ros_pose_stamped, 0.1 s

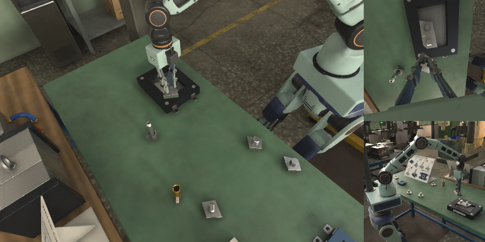R 593 -183 139, 0 1 -100, -92 -40 0, 23. Base. Camera 721 389 736, -16 -55 -82, -93 35 -6
pose: {position: {x: 0.5930, y: -0.1835, z: 0.1390}, orientation: {x: -0.837, y: 0.547, z: 0.003, w: 0.002}}
gripper: {position: 0.0234}
base: {forward: 0.0000, left: 0.0000, turn_left: 0.000}

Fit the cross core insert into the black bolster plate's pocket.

pose: {position: {x: 0.5825, y: -0.2445, z: 0.1401}, orientation: {x: -0.735, y: 0.678, z: 0.002, w: 0.000}}
gripper: {position: 0.0139}
